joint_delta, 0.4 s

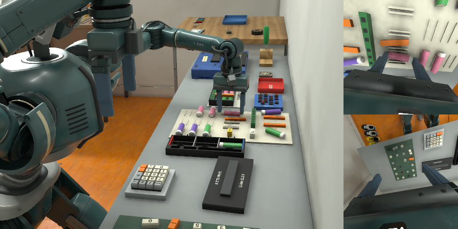R joints 160 52 -117 101 -44 112 -131, 319 -264 327, 0 0 -100, 0 100 0, 110. L joints 111 69 -113 94 -83 86 -73, 453 410 31, 0 0 -100, -99 12 0, 64. Torso joints 263. Base. Camera 564 -907 577, -21 89 -39, 98 22 -4

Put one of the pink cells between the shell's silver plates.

R500501500500500500500500 L524490522518514540534490 B500500500
